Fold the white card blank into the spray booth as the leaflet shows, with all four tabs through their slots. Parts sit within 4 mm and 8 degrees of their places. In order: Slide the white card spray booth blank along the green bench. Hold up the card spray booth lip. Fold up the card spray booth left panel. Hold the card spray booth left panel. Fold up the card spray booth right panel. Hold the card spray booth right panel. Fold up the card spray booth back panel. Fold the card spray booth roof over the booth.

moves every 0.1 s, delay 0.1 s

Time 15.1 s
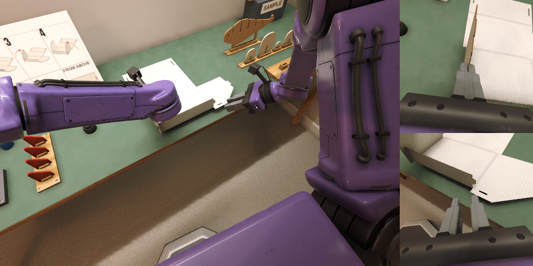C556 R526627366430565529539501592020e540520312 L459618355465576556585500553001e420542275

R528515528499532498500e499506506 L496494507493500495500
R521524526499528499500e497513512 L496496506494500496500
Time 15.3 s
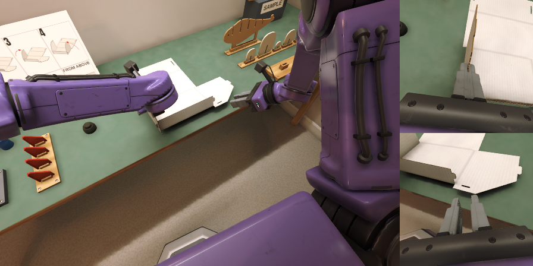C556 R532628371438566542556500583020e541520312 L458617356468579552585500553001e419542275

R506531522500519499500e494521518 L497497504496500497500
R490532520e491524519 L498499503497500498500
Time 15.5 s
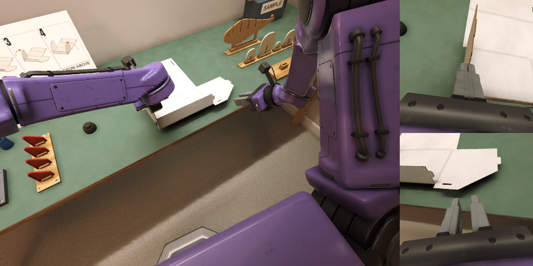C556 R536632376447567552571501570020e541522314 L458616358470582549585500553001e418543275

R479523522500503499500e488520514
R478508523500501500500e489512506 L500501500
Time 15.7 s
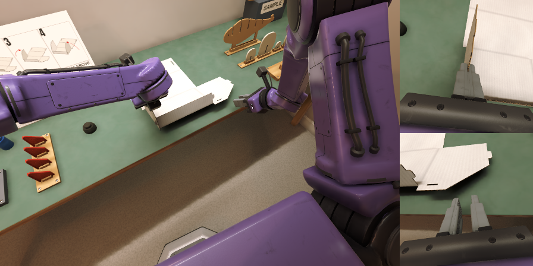C556 R536638379452567556576500565020e539526318 L457615358471583547585500553001e417543275

R484490520 L501501498501500501500
R490480513501500500500 L502503496503500502500
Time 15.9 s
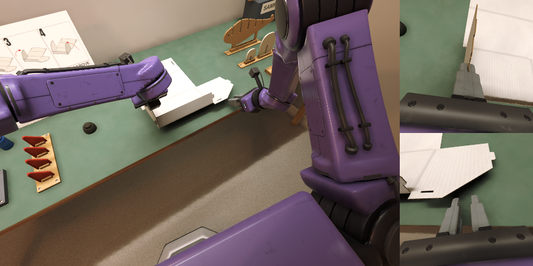C556 R531641384452567557577500564020e537529319 L457616358471583547585500553001e418543275

R492477509502500501500 L505506492507500504500
R490480504 L507510488510500507500
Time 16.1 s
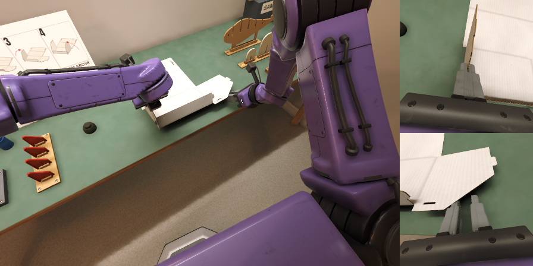C556 R530638386452567557577500564020e537528318 L458616358470582548585500553001e418543275

R485483498 L509515485513500509500
R480484493501500501500e488488485 L509516486514501510500
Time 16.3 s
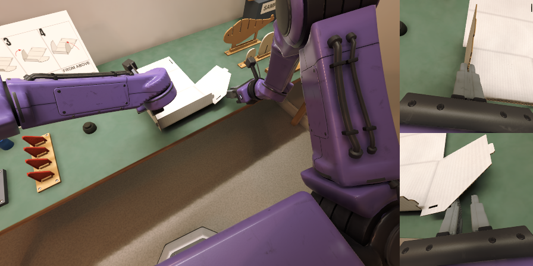C556 R528634387452566558577500564020e537526316 L459617356467578553584499554001e419542275

R475483490e485488482 L507514488511502508500
R473484489501500501500e484489481 L505510492507502505500
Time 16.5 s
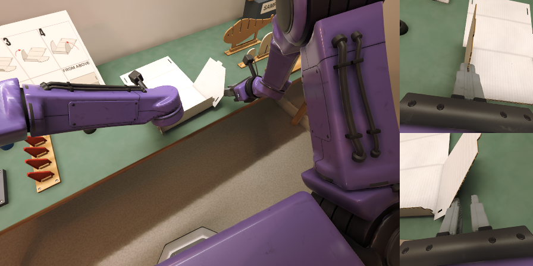C556 R525631386452566558577500564020e535523313 L460620353462570560584499554001e422541276

R474488489
R478493489
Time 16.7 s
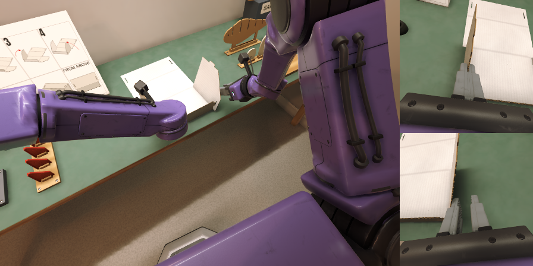C556 R520628384451565558577500564020e532521310 L461622352460565564584499554001e425541276

R484497492
R490499495
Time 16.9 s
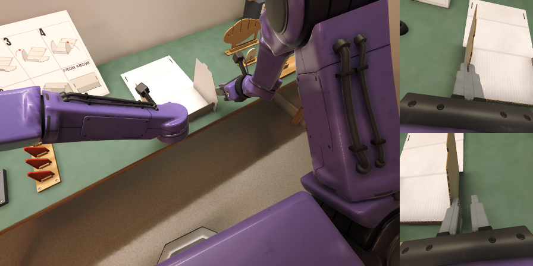C556 R516626382451565559577500564020e530520307 L461622352459564565585499553001e426541277

R495500497
hold
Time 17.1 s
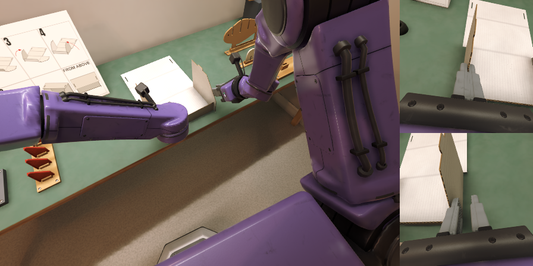C556 R514626381451565559577500564019e528519306 L461622352459564565585499553001e425541277

hold
hold
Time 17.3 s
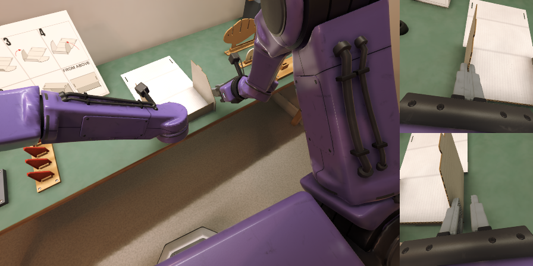C556 R513626381451565559577500564019e528519306 L461622352459564565585499553001e425541276

R504495497
R510490493
R513483485
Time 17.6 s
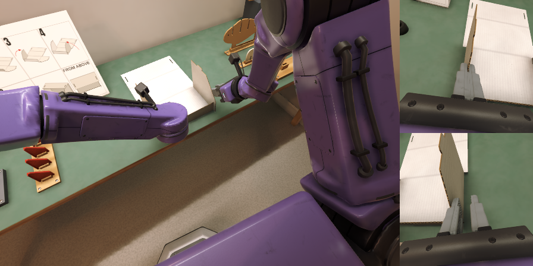C556 R514625381451565559577500564019e528519305 L461622351459564565585499553001e425541276

R511479480500501500500e504482477
R495478485500507500500e488485468
